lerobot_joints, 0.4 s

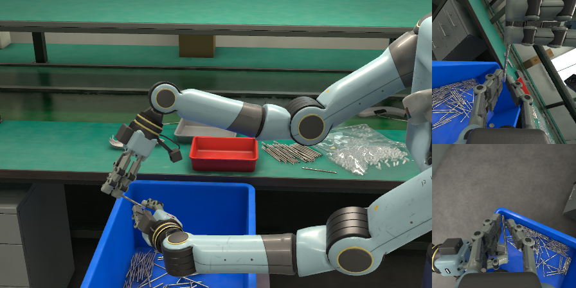R joints 56 -11 53 12 -74 -18, 739 -47 208, 49 37 -79, 46 -88 -13, 12. L joints 40 -11 43 79 -54 -42, 673 -70 149, 46 -88 -12, -49 -37 79, 5. Torso joints 448. Camera 457 991 822, 5 -90 -43, -100 -5 0
{"right_j1.pos": 55.6, "right_j2.pos": -11.4, "right_j3.pos": 53.3, "right_j4.pos": 11.5, "right_j5.pos": -74.1, "right_j6.pos": -17.7, "right_grip.pos": 12, "left_j1.pos": 40.2, "left_j2.pos": -10.6, "left_j3.pos": 42.9, "left_j4.pos": 79.0, "left_j5.pos": -54.0, "left_j6.pos": -42.5, "left_grip.pos": 5, "t1.pos": 448.4}

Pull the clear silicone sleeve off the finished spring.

{"right_j1.pos": 53.9, "right_j2.pos": -11.3, "right_j3.pos": 55.8, "right_j4.pos": 11.6, "right_j5.pos": -74.7, "right_j6.pos": -18.5, "right_grip.pos": 12, "left_j1.pos": 40.2, "left_j2.pos": -10.6, "left_j3.pos": 42.9, "left_j4.pos": 79.0, "left_j5.pos": -54.0, "left_j6.pos": -42.5, "left_grip.pos": 0, "t1.pos": 448.4}
